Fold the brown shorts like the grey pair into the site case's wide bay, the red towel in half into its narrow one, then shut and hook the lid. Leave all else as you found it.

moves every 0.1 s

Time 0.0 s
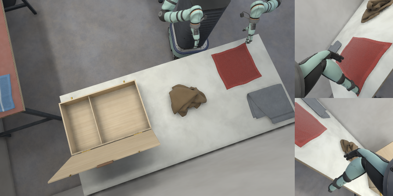C578 R586813418500600500514500401081t513490603i518589604m503590605e536817473 L680818430500600500486500599081t513510603i518411604m503410605e733806492

R500498501 L500498501
B501498500
B504493502
B507485504
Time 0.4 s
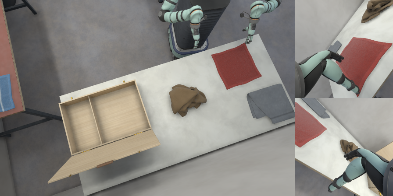C578 R586812417500600500514500401081t513490603i518589604m503590605e535816472 L680818429500600500486500599081t513510603i518411604m503410605e732806491

L497499499 B511478505
B514471506
B518465508
B521459509
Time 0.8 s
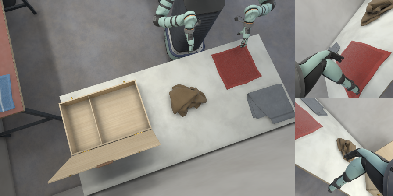C578 R576812409500600500516500401081t513490603i518589604m503590605e525817462 L670818423500600500484500599081t513510603i518411604m503410605e721806485

B523454510
B525449512
B528445513
B530442513
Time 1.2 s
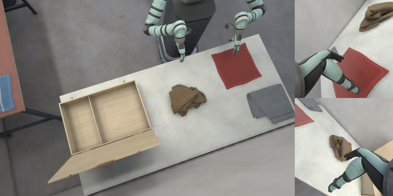C578 R559812391500600500520500402081t513490603i518589604m503590605e507816445 L652818408500600500480500598081t513510603i518411604m503410605e703806474

B531440513
B531439514
B531438514
B531438514
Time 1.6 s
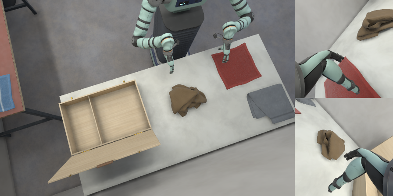C578 R542812373500600500523500403081t513490603i518589604m503590605e487816422 L635818394500600500477500597081t513510603i518411604m503410605e681806460

B531440514
B530442513
B528444512
B526448512
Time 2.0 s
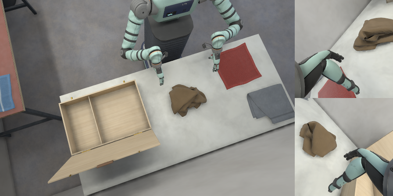C578 R525813352500600500527500404081t513490603i518589604m503590605e468816400 L616818377500600500473500596081t513510603i518411604m503410605e660806446

B524453511
B522458510
B519463508
B515469507
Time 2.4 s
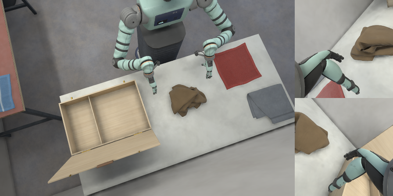C578 R512813336500600500531500405081t513490603i518589604m503590605e454816382 L602818363500600500470500595081t513510603i518411604m503410605e645806434

B511476505
B508484504
B505491502
hold
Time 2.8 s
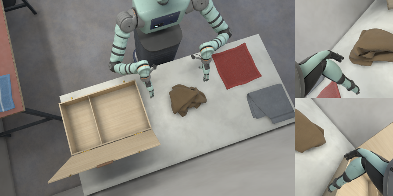C578 R508813331500600500532500405081t513490603i518589604m503590605e449816375 L598818359500600500469500595081t513510603i518411604m503410605e639806430

hold
hold
hold
hold
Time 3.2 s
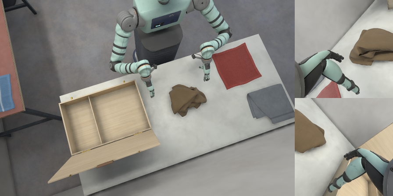C578 R508812331500600500531500405081t513490603i518589604m503590605e449816376 L599818360500600500469500595081t513510603i518411604m503410605e639806430

hold
R500497501 L500498501
Re500501494 L500497502e502502496
Re498502489 Le504504492
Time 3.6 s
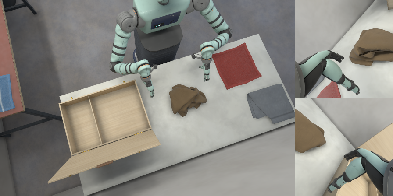C578 R508812331500600500532500405081t513490603i518589604m503590605e449816375 L599818360500600500469500595081t513510603i518411604m503410605e640806429

Re496501484 Le506505489
Re494499481 Le507504487
Re492497479 Le508503486
R499497501e490494479 Le510501485
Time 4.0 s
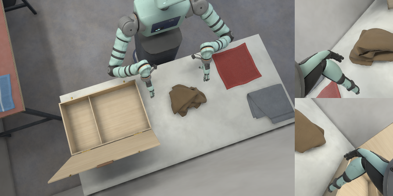C578 R508812331500600500531500405081t513490603i518589604m503590605e446816367 L599818360500600500469500595081t513510603i518411604m503410605e643808424

Re490493480 Le510500486
Re492494482 Le509499487
R500498501e494495485 L500498501e508499489
R500499501e496497489 Le506499492
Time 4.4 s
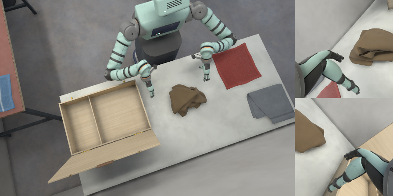C578 R508812331500600500532500405081t513490603i518589604m503590605e442813359 L599818360500600500469500595081t513510603i518411604m503410605e647808419

Re498499494 L500499501
hold
hold
hold
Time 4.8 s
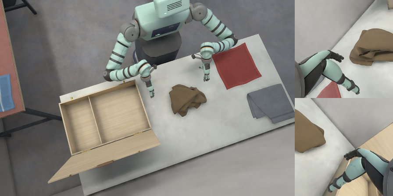C578 R508812331500600500532500405081t513490603i518589604m503590605e441812357 L599818360500600500469500595081t513510603i518411604m503410605e648807418

hold
hold
L501499495500503500500t500498500i500501500m500501500
L503499489500507500500t500492502i500505501m500503500
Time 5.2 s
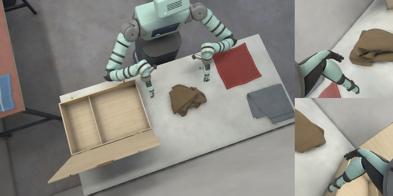C578 R508812331500600500531500405081t513490603i518589604m503590605e441812357 L599818358500600500472500596081t513509604i518412605m503411605e647808418

L504500483500511500500t500497501i500503501m500504500
L505501479500514500500t500486502i500509502m500504500e481528494
L504502476500515500500t500498500i500503500m500502500e479527492
L503503475499516500500t500497499i500504499m500505500e480521491
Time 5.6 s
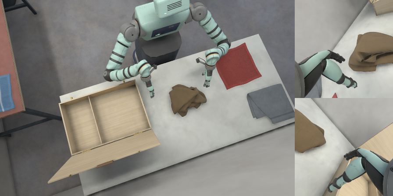C578 R508812331500600500532500405081t513490603i518589604m503590605e441812357 L601819348500600501493499600071t513500605i518419606m503415605e640818415

L502503476499516500500t500501499i500501499m500505500e481516491
L502504476499515499500t500498499i500504500m500505500
L501505476499515499500t500497500m500505500
L500505476499516500500t500492500i500506500m500503500
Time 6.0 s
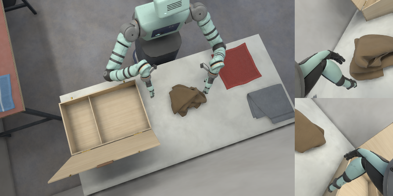C578 R508812331500600500532500405081t513490603i518589604m503590605e441812357 L602821336500600501517499599064t513498604i518423605m504422605e633823411

L499506475499516500500t501478499i500515500m500507500
L498507475499515500500t500496500i500503500m500504500
L498509475499515500500t500501500i500501500m500505500
L497511475499515500500t499502500i500500499m500502500e483498484
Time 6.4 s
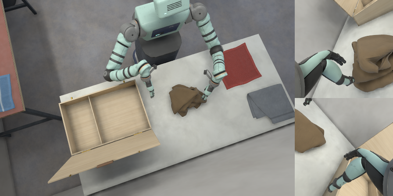C578 R508812331500600500532500405081t513490603i518589604m503590605e441812357 L601826325499600501540499592049t513490605i518430606m504427605e628822405

L494518475499515500500t500499500i500502500e480499484
L491524474499515499500t500499500i500502500m500503500
L489530473499514499500t500499500i500502500m500501500
L488533474499514500500t500493500i500505500m500503500
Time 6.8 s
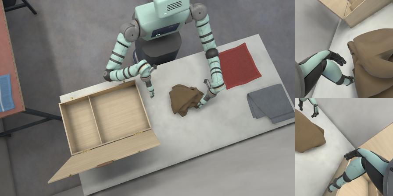C578 R508812331500600500531500405081t513490603i518589604m503590605e441812357 L598836314500600501557499582046t513489605i518432605m504429605e619821398

L489529479499512500500t500499500i500501500m500504500
L491521485499508500500t500494500i500504500
L495509493499504499500t500503500i500498500m500502500
L499501500
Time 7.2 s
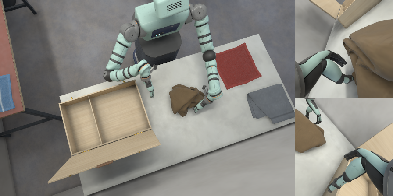C578 R508813331500600500532500405081t513490603i518589604m503590605e441812357 L594846307500600500568499574039t513486605i518435605m504433605e613817393

hold
hold
hold
hold
L500497501
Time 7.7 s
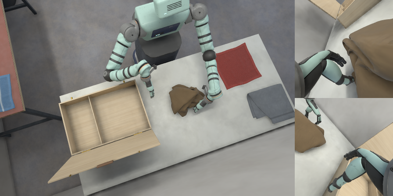C578 R508813331500600500532500405081t513490603i518589604m503590605e441812357 L594846307500600500567500574043t513488605i518433605m504433605e613818393

L501496502
hold
hold
hold
L500502501
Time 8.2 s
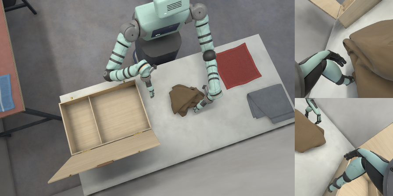C578 R508812331500600500532500405081t513490603i518589604m503590605e441812357 L594846307500600500567500574043t513488605i518433605m504433605e613818393

L500506501
L500510502
L500513502
L500515502
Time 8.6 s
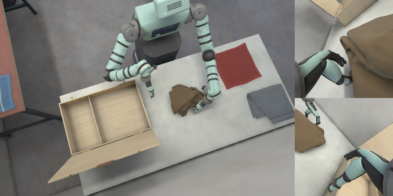C578 R508812331500600500532500405081t513490603i518589604m503590605e441812357 L594850307500600500567500574043t513488605i518433605m504433605e612819394

L500514502
L500511502
L500507502
L501503502
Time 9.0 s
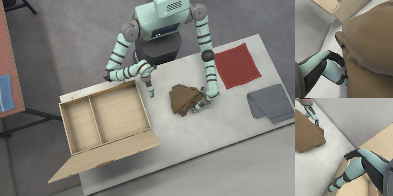C578 R508812331500600500532500405081t513490603i518589604m503590605e441812357 L594856307500600500567500574043t513488605i518433605m504433605e611821395

hold
L500499501
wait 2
Lt500499500
L500500502t500493500i500504500m500502500
Lt500498500i500502500
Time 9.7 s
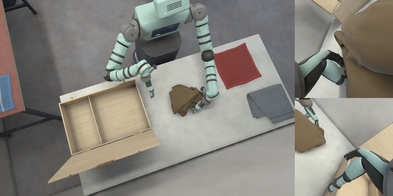C578 R508812331500600500532500405081t513490603i518589604m503590605e441812357 L594856307501600500567499574043t513488605i518433605m504433605e611821395

L501501501t501491499i500505500m500503500
Lt502480496i500513498m500507499
L500501501500500501500t500497500i500503500m500504500
Lt500490498i500507499m500505499
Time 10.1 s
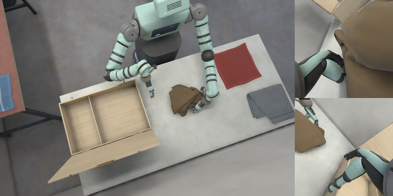C578 R508812331500600500532500405081t513490603i518589604m503590605e441812357 L594857307500600501567499574022t513476603i518443604m504439605e611821395

Lt499508502i500496501m500500501
Lt499505501i500499500m500502500
Lt500499500i500502500
Lt501490498i500509498m500504499
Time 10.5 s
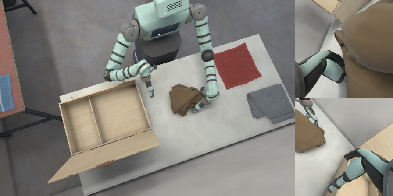C578 R508812331500600500532500405081t513490603i518589604m503590605e441812357 L594857307500600500567500574023t513477604i518442605m504441605e611821395

Lt502479493i499515496m500507498
Lt504469486i499521492m500512496
Lt504472485i499518492m500512496
Lt503481490i500514494
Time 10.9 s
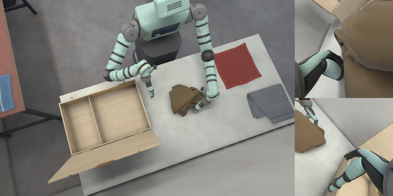C578 R508813331500600500532500405081t513490603i518589604m503590605e441812357 L594857307500600501567500574000t514461599i519453603m504450602e611821395

Lt503481489i498517492m500507498
L500498502t501483491i496515494
Lt502480488i497518492m500506498
Lt503480489i499518492
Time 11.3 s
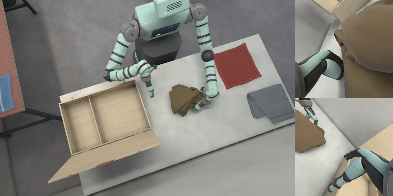C578 R508812331500600500532500405081t513490603i518589604m503590605e441812357 L594857307500600500567500574000t512460600i515453603m503453602e611821395

Lt505478487i501520490m501507497
Lt505475485i500522489m501509497
Lt504475484i499522488
Lt504474483i498523488m501509496
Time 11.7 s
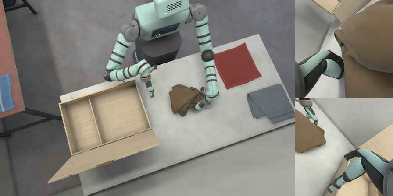C578 R508812331500600500532500405081t513490603i518589604m503590605e441812357 L594857307500600500567500574000t514460600i518454604m503454603e611821395

Lt504473482i498524487m501510495
hold
hold
Lt504472481
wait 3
L501492501
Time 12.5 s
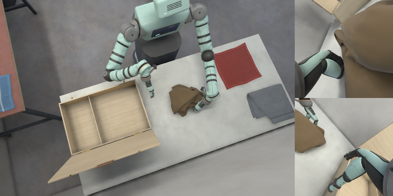C578 R508812331500600500532500405081t513490603i518589604m503590605e441812357 L594857307500600500567500574000t514460601i518454604m505454603e611821395

L501484499
L501475498
L501468498
L501465500498500501500
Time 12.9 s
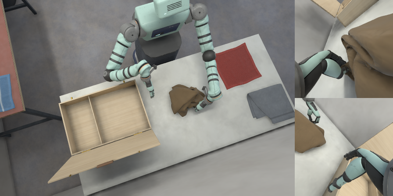C578 R508812331500600500532500405081t513490603i518589604m503590605e441812357 L595847306500600500567500574000t514460601i518454604m505454603e612817393

L501465502497499502500
L502465503497499503500
L501465503496499504500
L501466503496498504500
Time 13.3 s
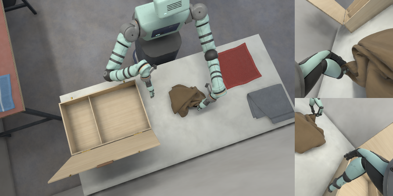C578 R508812331500600500532500405081t513490603i518589604m503590605e441812357 L595832306496600495566506575000t514460601i518454604m505454603e615814392

L501466504496498504500
L500466505495499504500
L501466506495499503500
L501466507496499503500
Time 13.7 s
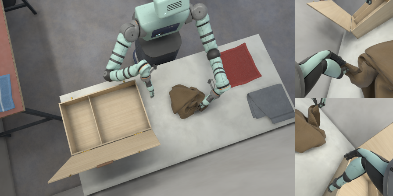C578 R508813331500600500532500405081t513490603i518589604m503590605e441812357 L595818307491599488564515575000t514460601i518454604m505454603e619812393

L500466507496499504500e502493498
L500466508496499504500m499510495e502494498
L500466508496498504500
L500466509496498504500
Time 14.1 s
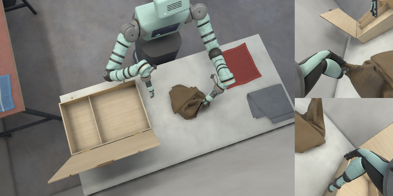C578 R508813331500600500532500405081t513490603i518589604m503590605e441812357 L595804310486597482561523576000t514460601i518455604m505455603e621809392

L499466511496499504500t504471481i497524486m499510495
L499466512496499504500
L499467513496499503500t504471480m500510495
L500473511496499503500t504471480i497525486
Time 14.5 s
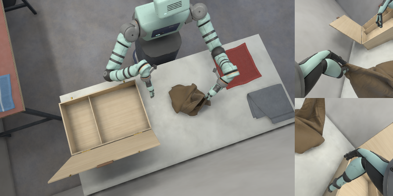C578 R508812331500600500532500405081t513490603i518589604m503590605e441812357 L594791313481595476558530575000t514460601i519454605m502457603e624805393

L500480508
L499489505499500501500m502508496
Lt504470479i497526485
hold
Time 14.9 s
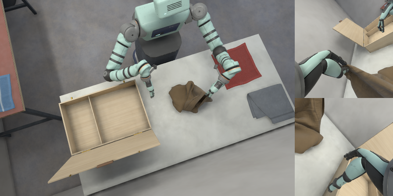C578 R508812331500600500532500405081t513490603i518589604m503590605e441812357 L594784316480594473557534575000t514460602i518455605m503458603e626803393

Lm502509495
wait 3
Li497526485
hold
hold
Lt505469479
hold
hold
Li497527484
hold
Lt505469478
hold
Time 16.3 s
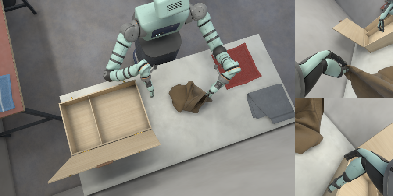C578 R508812331500600500532500405081t513490603i518589604m503590605e441812357 L594784316479594473557534575000t514460602i518454605m502458603e625803393

R500496502e498495500 L500496502
R500491502e485472501 L500490502499500500500e505489504
R500484503e478453504 L500482503e509477509
R499477503499500500500e481446507 L500477504e508468511
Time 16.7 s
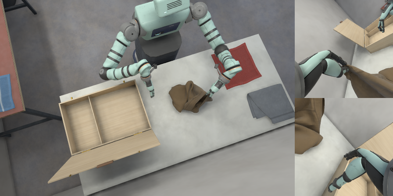C578 R508810331500600500531500405081t513490603i518589604m503590605e435799358 L594782316479594473557534574000t514460602i518454605m502458603e628798395

R499473503e485446508 L500473504e506464510
R500472502500500499500e490450507 L500472503e504464508
R501476501e494460506 L500476501e501469506
R501479500e497469505 L500479500e499473505
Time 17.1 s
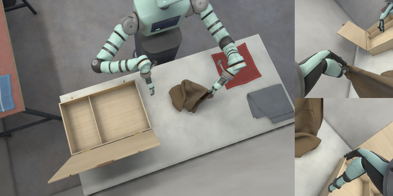C578 R508798332500600500531499405081t513490603i518589604m503590605e429777361 L594769317480594473557534574000t514460602i518454605m502458603e630782399

R500481500e498474505 L500481500e498476505
R500481501e498474505 L501480501e498476505
R500481501e499475505 L500481502e497477505
R500479502e499474505 L500480502e497475505
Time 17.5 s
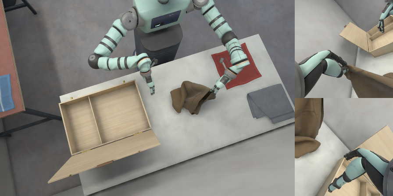C578 R508790331501600500531499405081t513490603i518589604m503590605e428764363 L594761316479594473557534574000t514460602i518454605m502458603e630771401

R500479502e500472504 L500479501e497474504
R500480501e500474504 L501480501e497475503
R500480500e500474503 L501480501e497475503
R501481500e500473503 L500481500e497475503
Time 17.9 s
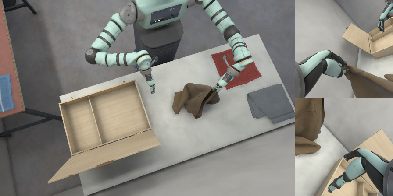C578 R508781331500600500531500405081t513490603i518589604m503590605e428752365 L594753316479594473557534574000t514460602i518454605m502458603e629760403

R500486501e500476503 L500485501e498479504
R500491501501500500500e500482502 L501491501e499486503
R500496501e501491500 L501497501e499494501
hold
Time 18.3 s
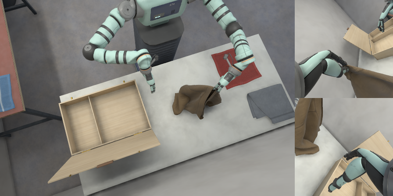C578 R508777331500600501531501405081t513490603i518589604m503590605e427743367 L594749316479594473557534574000t514460602i518454605m502458603e629754405

hold
hold
hold
hold
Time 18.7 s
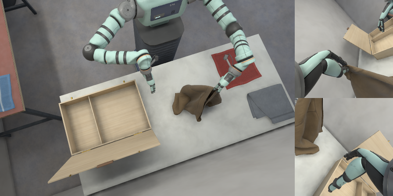C578 R508778331500600501531501405081t513490603i518589604m503590605e427743367 L594750315479594473557534574000t514460602i518454605m502458603e629754405

L499495503
R501497502498498499500 L498489504499499501500
R503496501496496498500 L497482506498498502500
R504495500495495497500 L496473509496497502500
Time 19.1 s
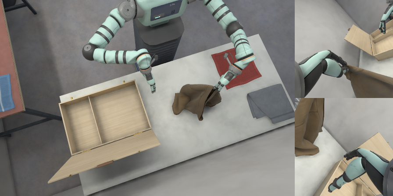C578 R509777331502600498534497406081t513490603i518589604m503590605e427744367 L593746317479593471556536575000t514460602i518454605m502458603e629753405

R504495500494494497500 L494466511495497503500
R505494501494493496500 L493463511494496504500
R505494501494493496500 L494462511494496503500
R505494500493493496500 L494462511494497503500
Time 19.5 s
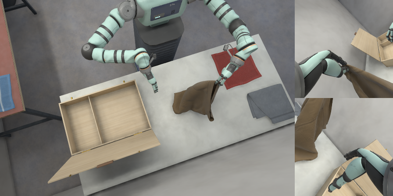C578 R511776330507599491542488410081t513490603i518589604m503590605e425746369 L591733320477590463550543575000t514459602i518455605m502459603e632748406

R505495500493493495500 L494463511495497504500
R505494500494493495500 L493463511495496504500
R505494500494492496500 L493463511494496503500
R505494500493492496500 L494463511494496503500
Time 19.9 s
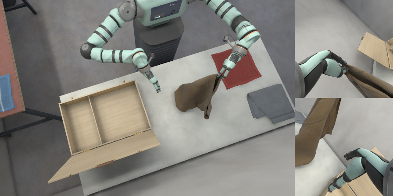C578 R514773329516597481552475418081t513490603i518589604m503590605e422749371 L588715324474585454543553573000t514459602i518454605m502459603e633742407

R505495500493493495500 L494463512494496503500
R505495500493493496500 L493463512494496503500
R505494500493493496500 L493463511494496503500
R505494500494493495500 L494463511494497504500
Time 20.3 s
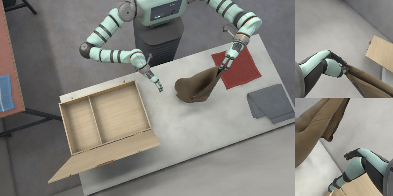C578 R516772328523594474558465426081t513490603i518589604m503590605e420752373 L585702328474580446537560571000t514459602i518454605m502459603e632734407

R505495500494493495500 L494463511494497504500e493486496
R505495500493493496500 L494464511494496503500e494485498
R505495500493493496500 L494465510495496503500e495483500
R504495500495494497500 L495470509496497503500e495486500
